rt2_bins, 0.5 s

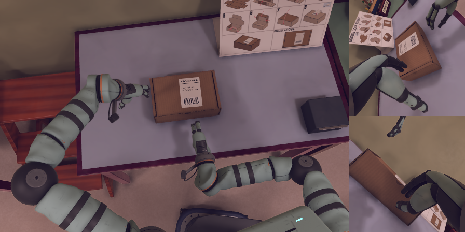R 480 156 68, 65 15 -74, 72 18 67, 18, tips 13 24 104, 18 54 105, 3 55 106. L 534 366 172, -1 16 -99, -58 80 14, 81, tips 13 9 104, 18 -87 105, 3 -87 105. Base. Camera 200 168 1084, 30 6 -95, 10 -99 -3

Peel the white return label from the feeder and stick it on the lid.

1 128 128 128 128 128 128 198 128 128 128 128 128 128 128 128 128 128 128 128 128 128 128 0 128 128 128 128 128 128 128 128 128 128 128 128
